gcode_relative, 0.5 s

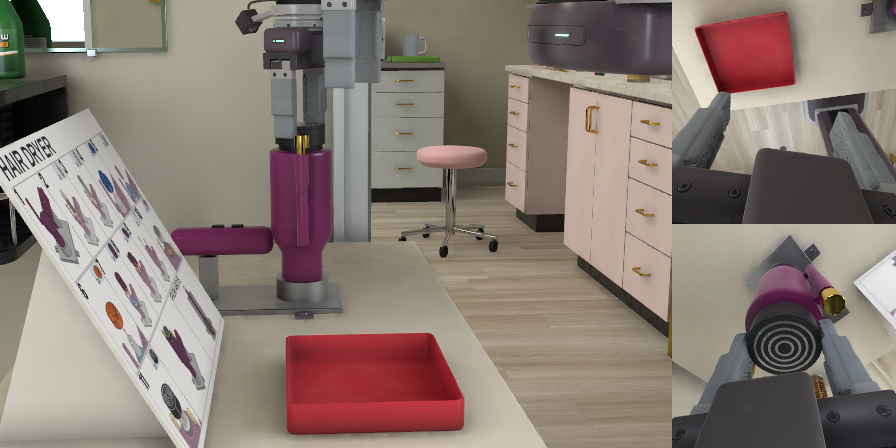R 463 -15 232, 0 0 -100, 53 85 0, 63. L 415 238 310, 1 0 -100, -34 -94 0, 94. Base. Camera 499 1253 361, -6 -98 -20, -100 7 0

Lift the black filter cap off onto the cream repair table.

T1 G91 G1 X-0.4 Y-0.6 Z38.8 A0.0 B-0.1 C-3.1 S52.7
